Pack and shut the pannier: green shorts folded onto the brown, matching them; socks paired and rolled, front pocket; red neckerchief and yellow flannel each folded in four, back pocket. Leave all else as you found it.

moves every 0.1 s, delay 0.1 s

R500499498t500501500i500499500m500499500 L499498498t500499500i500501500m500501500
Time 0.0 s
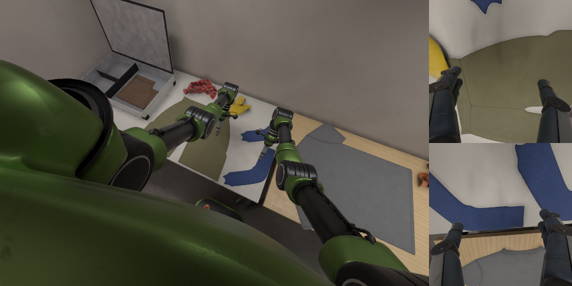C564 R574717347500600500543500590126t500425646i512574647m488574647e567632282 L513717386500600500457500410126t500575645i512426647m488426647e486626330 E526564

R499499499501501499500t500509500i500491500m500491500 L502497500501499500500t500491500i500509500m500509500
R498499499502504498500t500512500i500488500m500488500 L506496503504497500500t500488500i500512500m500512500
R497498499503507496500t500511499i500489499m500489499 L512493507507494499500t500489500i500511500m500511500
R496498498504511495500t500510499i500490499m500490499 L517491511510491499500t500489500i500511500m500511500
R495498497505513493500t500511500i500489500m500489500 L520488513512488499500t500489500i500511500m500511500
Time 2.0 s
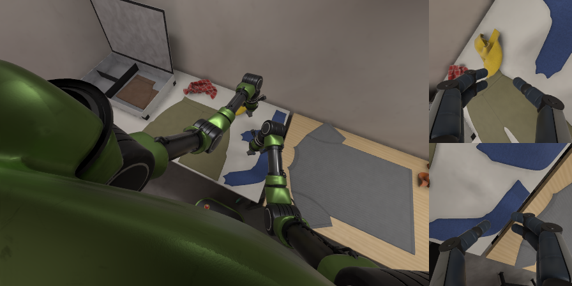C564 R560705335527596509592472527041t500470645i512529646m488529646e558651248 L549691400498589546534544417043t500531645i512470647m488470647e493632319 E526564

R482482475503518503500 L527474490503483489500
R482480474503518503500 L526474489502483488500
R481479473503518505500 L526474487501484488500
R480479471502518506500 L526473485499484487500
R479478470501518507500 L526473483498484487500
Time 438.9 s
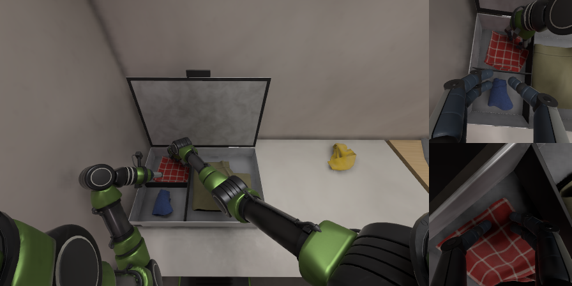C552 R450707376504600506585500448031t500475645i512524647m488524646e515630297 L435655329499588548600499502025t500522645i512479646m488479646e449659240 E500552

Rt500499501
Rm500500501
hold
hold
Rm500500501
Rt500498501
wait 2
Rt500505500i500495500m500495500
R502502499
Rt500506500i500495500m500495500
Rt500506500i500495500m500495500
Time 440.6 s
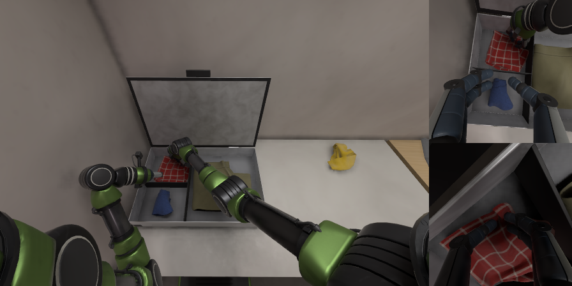C552 R450707376503600506585500448011t500487646i512513647m488517647e515630297 L435655329499588548600499502025t500522645i512479646m488479646e449659240 E500552

Rt500506500i500495500m500499500
Rt500506499i500495500m500501500
Rt500507499i500495500
Rt500506500i500494500
Rt500501499i500493499
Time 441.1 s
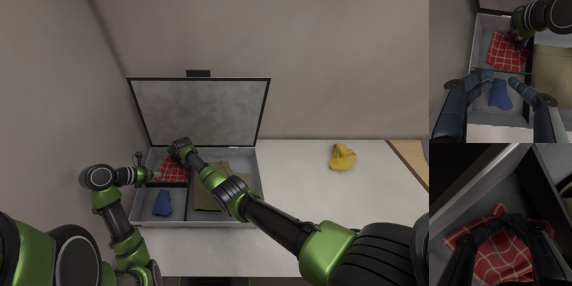C552 R450707376504600506585500448002t500494646i512508647m488517646e515630297 L435656329499588548600499502025t500522645i512479646m488479646e449659240 E500552

R501503498t500505498i500495498m500497500
Rt500511494i500490495m500492497
R501502498t500517492i500486494m500488496
Rt500517491i500485493m500489496
Rt500515492
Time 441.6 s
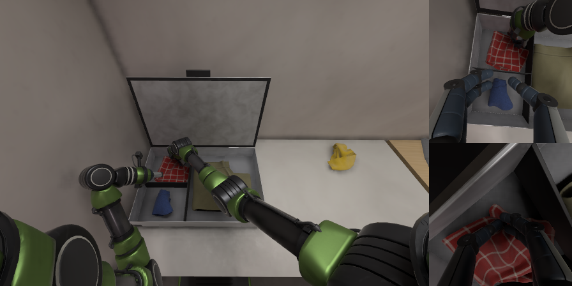C552 R450707376504600506585500448000t500497645i512507648m488510644e515630297 L435655329499588548600499502025t500522645i512479646m488479646e449659240 E500552

hold
hold
R501502499
hold
hold
hold
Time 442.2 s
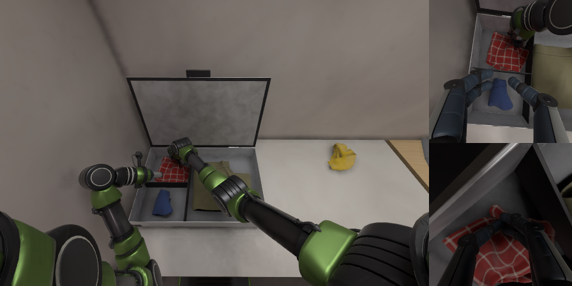C552 R450707376504600506585500448000t500497645i512507647m488509644e515630297 L435655329499588548600499502025t500522645i512479646m488479646e449659240 E500552

R501495499
R501489498
R500479497
R499471495501499499500
R497466492502498499500
R496463489504497498500
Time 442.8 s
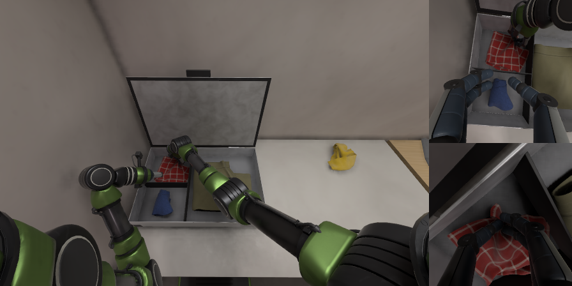C552 R450701375504600506585500448000t500497645i512507647m488509644e517632294 L435655328499588548600499502025t500522645i512479646m488479646e449659240 E500552

R496462487505497497500
R497461486505497497500
R498460486506495497500
R500461487506494497500
R501460488506493496500
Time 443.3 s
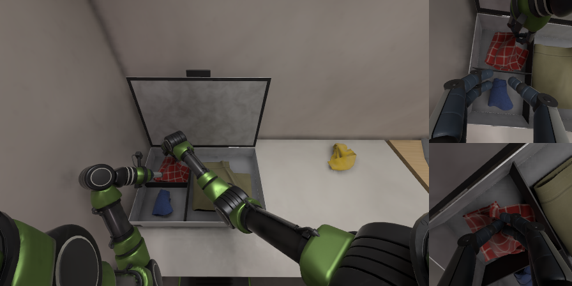C552 R449685370507599514588501453000t500497645i512507647m488509644e518637289 L435656328499588548600499502025t500522645i512479646m488479646e449659240 E500552

R502461488506493496500
R503463490506493496500
R504467491505494497500
R503473493504495498500
R503480495503497498500
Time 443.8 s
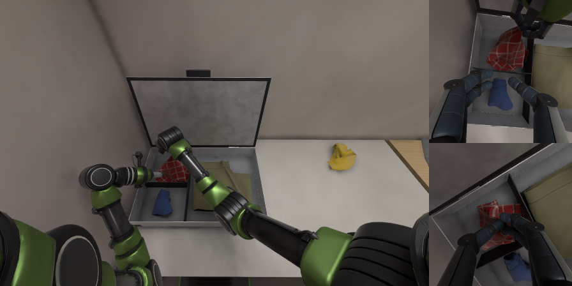C552 R449671367509597523592500461000t500497645i512507647m488509644e518639286 L435655328499588548600499502025t500522645i512479646m488479646e449659240 E500552

R502488497502498499500
R502494498
hold
hold
hold
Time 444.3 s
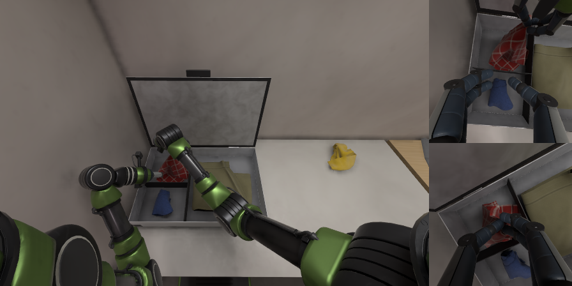C552 R450666366510596526593500464000t500497645i512507647m488509644e518639285 L435656328499588548600499502025t500522645i512479646m488479646e449659240 E500552

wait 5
R501498499
R501496499e500496501 L501496499e499497501
R501490499e500491501 L501490499e499491501
R501483499e500483500 L501483499e500484501
R501476499e500477501 L501476499e499478501
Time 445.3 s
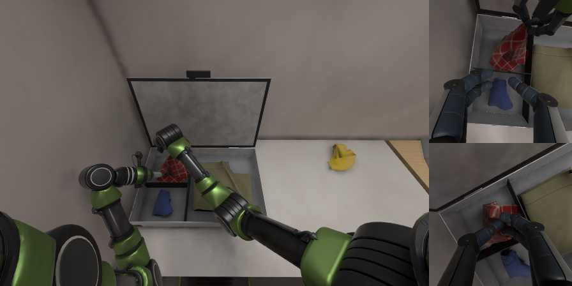C552 R450666366510596525593500464000t500497645i512507647m488509644e518639285 L435655328499588548600499502025t500522645i512479646m488479646e449659240 E500552

R501470499e499473501 L501470499e498474503
R501466499e499471502 L501466499e497473505
R501467499e499471501 L501467499e498473504
R501470499e499472501 L501470499e499473502
R501472499e500472501 L502472499e500473501
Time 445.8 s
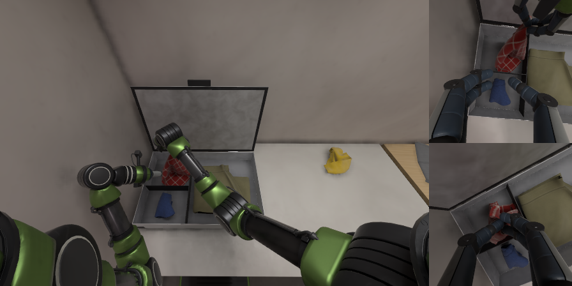C552 R450664366510596526593500464000t500497645i512507647m488509644e517639286 L435654329499588548600499503025t500522645i512479646m488479646e448659241 E500552

R501473498e500473500 L502473499e500473500
R501472498e500473500 L501473498e500473500
R501472498e500473501 L501472498e500473501
R501473499e500473501 L501473498e500473500
R501473499e500472501 L501473499e500473501
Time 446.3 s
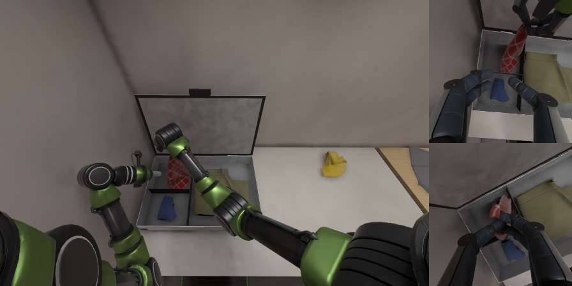C552 R450664366510596526593500464000t500497645i512507647m488509644e517640286 L435654328499588548600499502025t500522645i512479646m488479646e448660241 E500552

R502473499e500472501 L501473499e500473501
R502472499e500472501 L501473499e500473501
R502472499e500472501 L501472499e499473501
R501472499e500472501 L501472499e500473501
R501472499e500472501 L501472499e500473501
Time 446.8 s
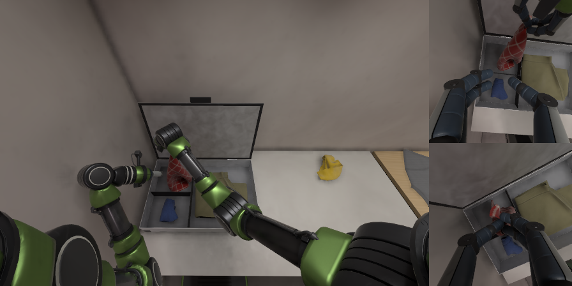C552 R450664366510596525593500464000t500497645i512507647m488509644e517639286 L435654328499588548600499502025t500522645i512479646m488479646e448659241 E500552

R501472499e499472501 L501472499e500473501
R501474499e500473500 L501474499e500473499
R501478499e501473499 L502479499e502473496
R501485498e501480499 L502486498e502479496
hold
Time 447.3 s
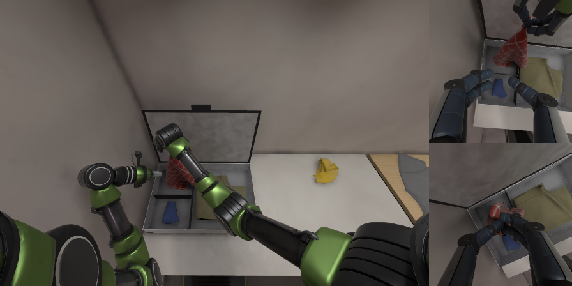C552 R450666366510596525593500464000t500497645i512507647m488509644e518639285 L435655328499588548600499502025t500522645i512479646m488479646e449659240 E500552

hold
L501498499
hold
hold
hold
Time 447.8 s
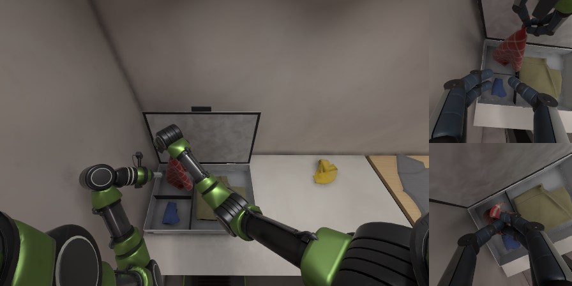C552 R450666365510596525593500464000t500497645i512507647m488509644e518639285 L435656328499588548600499502025t500522645i512479646m488479646e449659240 E500552

R502497499
R502490498502498501500 L502498499
R502480497504496501500
R504467495507494502500 L503498500
R506458493509492503500 L504498500500501500500
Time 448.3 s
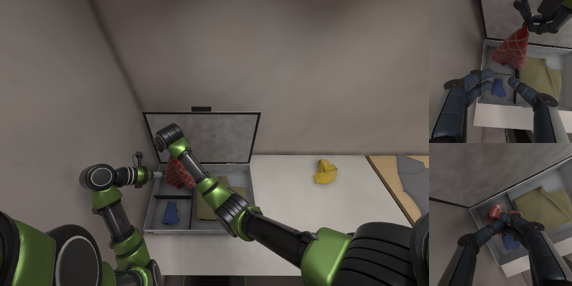C552 R450663365509596528594502466000t500497645i512507647m488509644e518639285 L435655328499588548600499502025t500522645i512479646m488479646e449659240 E500552

R509452492510490504500 L504498501
R512450490511489503500 L504498502
R519449488512489500500 L504501505499501501500
R527450486513489497500 L504504508
R536455485513489495500 L504507511
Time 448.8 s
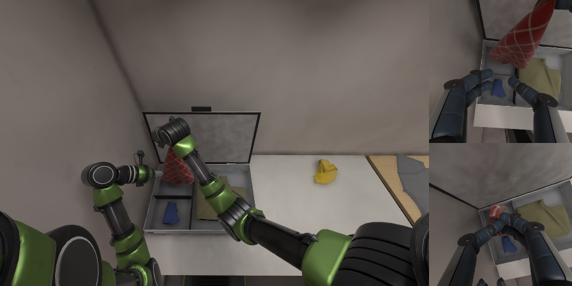C552 R454643362500590543598509481000t500497645i512507647m488509644e521642283 L436655330500588547600500501025t500522645i512479646m488479646e448659241 E500552

R544463484513489494500 L504509512
R548474485511490494500 L504510512
R551485487508491494500 L504510511
R553492489506492494500 L505509511
R555496490504492493500 L504509510
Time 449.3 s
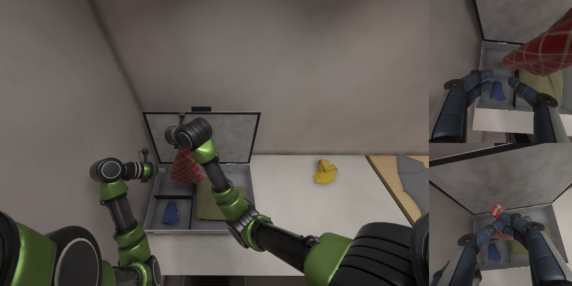C552 R472631357499582557600504497000t500497645i512507647m488509644e528647279 L438660335500589547600500501025t500522645i512479646m488479646e447659243 E500552

R553497491503492494500 L504508509
R550498493503493494500 L503508507
R541499494502495496500 L503506505
R532499496502497496500 L502504503
R519499497501498498500 L501502501
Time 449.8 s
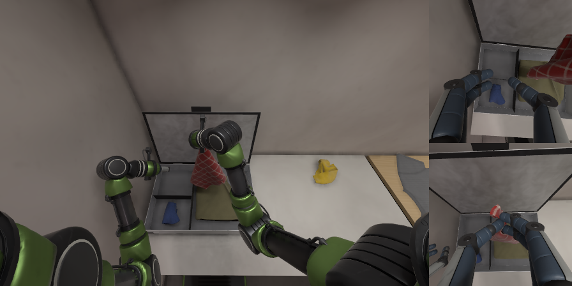C552 R491630355499579561600496507000t500497645i512507647m488509644e538651275 L438663339499588547600500501025t500522645i512479646m488479646e447659244 E500552

R510499498
hold
hold
hold
hold
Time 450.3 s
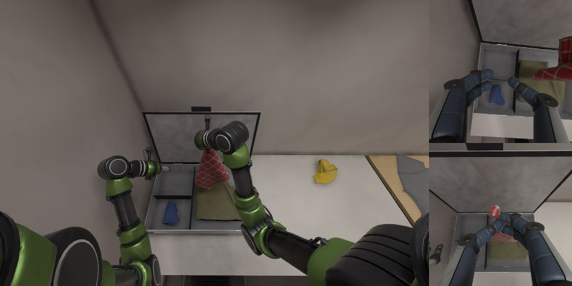C552 R495630355499579562600495508000t500497645i512507647m488509644e540652274 L438664339499588547600500501025t500522645i512479646m488479646e447659244 E500552

hold
hold
hold
hold
hold
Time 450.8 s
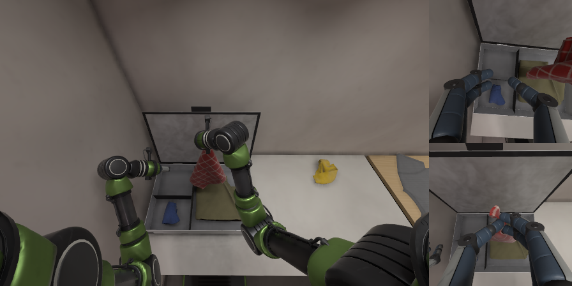C552 R495630355499579561600495508000t500497645i512507647m488509644e540652274 L438664339499588547600500501025t500522645i512479646m488479646e447659244 E500552

hold
B500496500
B500488500
B500478500
B501469500
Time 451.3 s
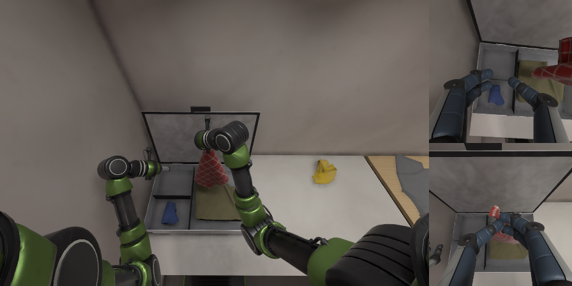C552 R496630355500579561600494508000t500497645i512507647m488509644e541652274 L439664339500588547600500501025t500522645i512479646m488479646e448659244 E500552

B501461500
B501453500
B501447500
R500499498 B501441500
B501437500
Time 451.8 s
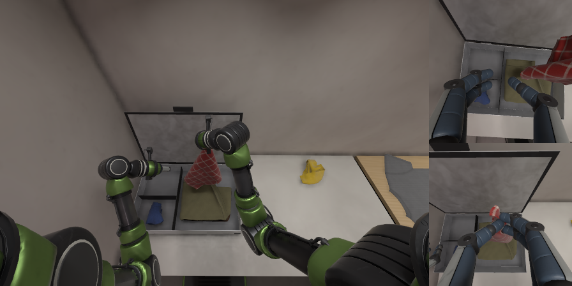C552 R495630355499579561600495508000t500497645i512507647m488509644e537652274 L439664339499588547600500501025t500522645i512479646m488479646e444659243 E500552

B501433500
B501430499
B501428499
B501428500
B501430500
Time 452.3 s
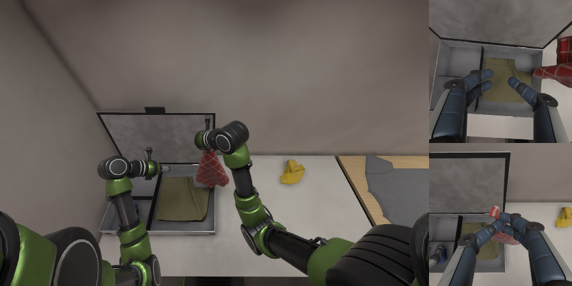C552 R495630355499579561600495508000t500497645i512507647m488509644e536652274 L439664339499588547600500501025t500522645i512479646m488479646e443659244 E500552

B501432500
B501435500
B501439500
B501445500
B501452500
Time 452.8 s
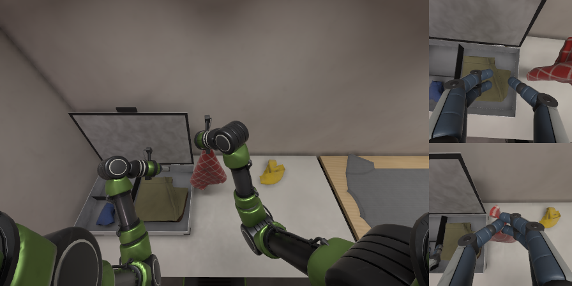C552 R494630355499579561600495508000t500497645i512507647m488509644e536652274 L438663339499588547600500501025t500522645i512479646m488479646e443659244 E500552

B500459500
B500467499
B500476499
B501485500
hold
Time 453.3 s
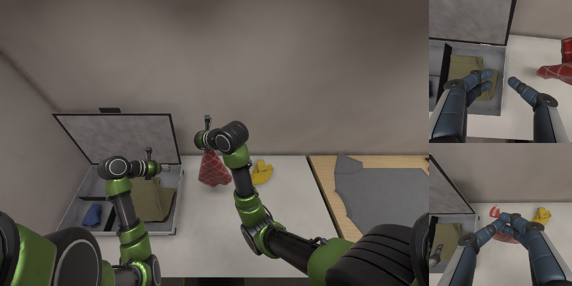C552 R494630355499579561600495508000t500497645i512507647m488509644e538652275 L438663339499588547600501501025t500522645i512479646m488479646e445659244 E500552

hold
hold
hold
hold
hold
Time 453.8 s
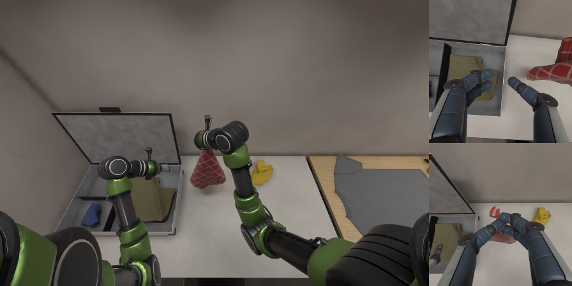C552 R495630355499579561600495508000t500497645i512507647m488509644e541652274 L439664339500588547600500501025t500522645i512479646m488479646e448659244 E500552

hold
hold
hold
hold
hold
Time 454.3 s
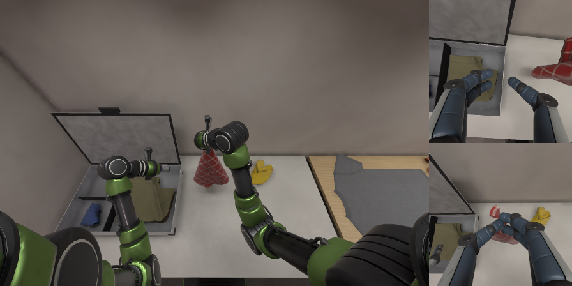C552 R495630355499579561600495508000t500497645i512507647m488509644e540652274 L438664339499588547600500501025t500522645i512479646m488479646e447659244 E500552

hold
hold
hold
hold
hold
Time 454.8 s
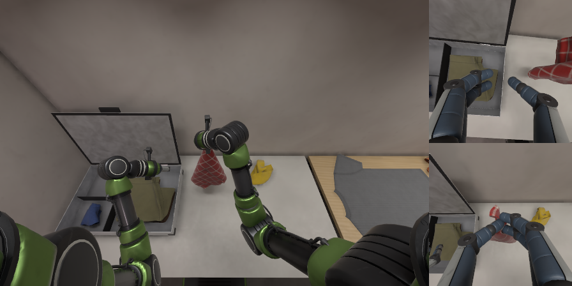C552 R495630355499579561600495508000t500497645i512507647m488509644e540652274 L438664339499588547600500501025t500522645i512479646m488479646e447659244 E500552

R499503508500499499500
R497507518499498498500 L501500499
R496515530499496497500 L502502499
R495520536499495497500 L503504499
R495528535498494496500 L504505499
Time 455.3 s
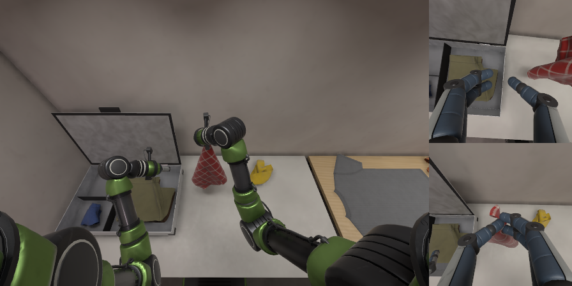C552 R493634363499580561599492511000t500498645i512507647m488509644e539650278 L439664339499588547600500501025t500522645i512479646m488479646e447659243 E500552

R496533530498493496500 L505507499
R498539518497493495500 L506509499
R501544508497494496500 L507511498499500500500
R504549499496494496500 L508513498498500500500
R505551495496495497500 L509514498497500500500
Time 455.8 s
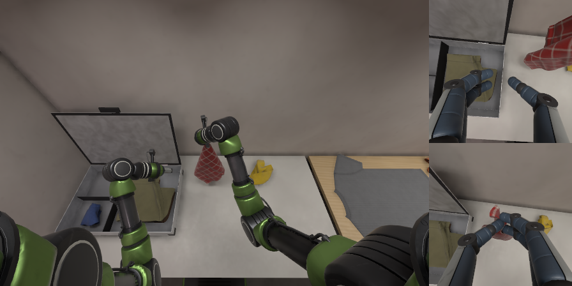C552 R492648371500582557597487520000t500498645i512507647m488509644e540650279 L441668339499589546600500501025t500522645i512479646m488479646e448659241 E500552

R507549490496496497500 L509514499497500500500
R509545485496497498500 L508514499
R512541477496498499500 L507512499498501500500
R514537470497498500500 L506511499
R516535463497498500500 L506510499499502501500
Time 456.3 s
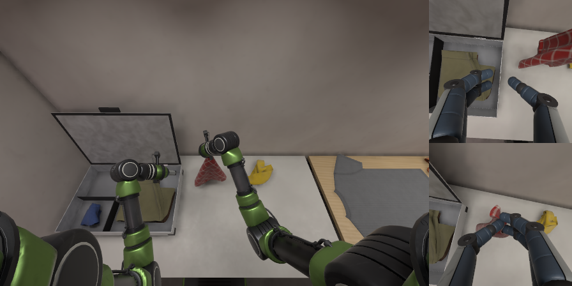C552 R495668366499585552596485525000t500498645i512507647m488509644e545654271 L444674339500590543600500501025t500522645i512479646m488479646e448659239 E500552

R517534459497499499500 L506509499499502501500
R518534457496499499500 L506509499
R518535457496499499500 L506510499498501501500
R517535459496499499500 L506511499498501501500
R516535462496499500500 L506511499
